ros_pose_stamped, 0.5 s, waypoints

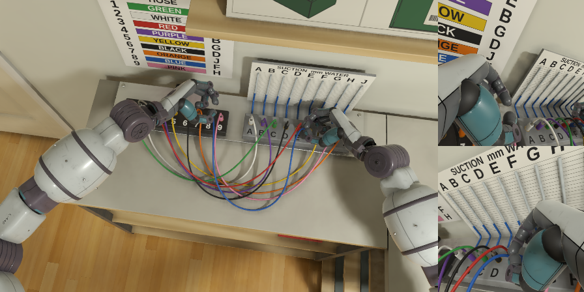R 939 -181 75, -4 79 -61, 100 1 -5, 0, tips 22 50 134, 28 66 136, 9 56 78. L 934 81 140, 1 -82 -56, -100 -2 1, 3, tips 24 -41 133, 27 -75 135, 9 -54 93. Base. Camera 478 -9 1094, 34 6 -94, 16 -99 -1
right_pose: {position: {x: 0.9393, y: -0.1809, z: 0.0749}, orientation: {x: -0.638, y: -0.631, z: -0.295, w: 0.329}}
right_gripper: {position: 0.0000}
right_thumb: {thumb_x: 0.0217, thumb_y: 0.0503, thumb_z: 0.1342}
right_index: {index_x: 0.0279, index_y: 0.0657, index_z: 0.1363}
right_middle: {middle_x: 0.0090, middle_y: 0.0561, middle_z: 0.0781}
left_pose: {position: {x: 0.9342, y: 0.0807, z: 0.1400}, orientation: {x: 0.633, y: -0.618, z: 0.331, w: 0.329}}
left_gripper: {position: 0.0031}
left_thumb: {thumb_x: 0.0242, thumb_y: -0.0411, thumb_z: 0.1331}
left_index: {index_x: 0.0266, index_y: -0.0749, index_z: 0.1352}
left_middle: {middle_x: 0.0086, middle_y: -0.0542, middle_z: 0.0932}
base: {forward: 0.0000, left: 0.0000, turn_left: 0.000}

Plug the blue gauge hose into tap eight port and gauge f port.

right_pose: {position: {x: 0.9488, y: -0.1966, z: 0.0748}, orientation: {x: -0.670, y: -0.672, z: -0.216, w: 0.230}}
right_gripper: {position: 0.0001}
right_thumb: {thumb_x: 0.0279, thumb_y: 0.0733, thumb_z: 0.1192}
right_index: {index_x: 0.0322, index_y: 0.0450, index_z: 0.1214}
right_middle: {middle_x: 0.0089, middle_y: 0.0564, middle_z: 0.0776}
left_pose: {position: {x: 0.9350, y: 0.0800, z: 0.1389}, orientation: {x: 0.634, y: -0.618, z: 0.329, w: 0.328}}
left_gripper: {position: 0.0027}
left_thumb: {thumb_x: 0.0247, thumb_y: -0.0407, thumb_z: 0.1334}
left_index: {index_x: 0.0266, index_y: -0.0758, index_z: 0.1353}
left_middle: {middle_x: 0.0086, middle_y: -0.0541, middle_z: 0.0931}
base: {forward: 0.0008, left: 0.0000, turn_left: 0.000}
